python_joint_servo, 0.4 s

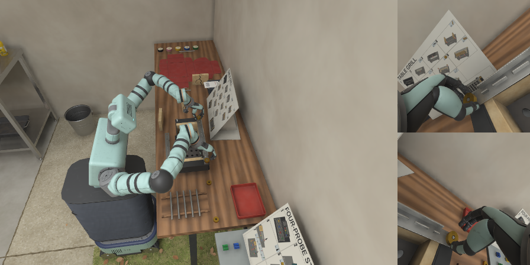R joints 134 59 -91 103 115 -104 123, 576 -109 1019, 0 0 -100, 95 -31 0, 33, tips 12 17 105, 20 62 105, 5 62 105. L joints 119 80 -81 113 106 -96 102, 575 235 990, 1 0 -100, -98 -21 -1, 15, tips 24 -22 104, 23 -54 106, 4 -45 104. Torso joints 123. Base. Camera 432 -904 2026, 9 69 -72, 99 -13 0
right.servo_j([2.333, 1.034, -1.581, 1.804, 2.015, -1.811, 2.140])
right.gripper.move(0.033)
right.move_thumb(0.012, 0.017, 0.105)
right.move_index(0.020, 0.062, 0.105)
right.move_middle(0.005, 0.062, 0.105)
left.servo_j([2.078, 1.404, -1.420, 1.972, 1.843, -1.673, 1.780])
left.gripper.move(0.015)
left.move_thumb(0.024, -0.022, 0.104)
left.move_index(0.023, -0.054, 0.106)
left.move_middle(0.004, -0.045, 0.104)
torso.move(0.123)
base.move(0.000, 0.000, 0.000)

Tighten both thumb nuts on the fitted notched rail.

right.servo_j([2.331, 1.036, -1.580, 1.804, 2.013, -1.810, 2.137])
right.move_thumb(0.013, 0.017, 0.105)
left.servo_j([2.076, 1.398, -1.417, 1.969, 1.845, -1.667, 1.768])
left.gripper.move(0.023)
left.move_thumb(0.020, -0.017, 0.104)
left.move_index(0.021, -0.060, 0.106)
left.move_middle(0.001, -0.053, 0.105)
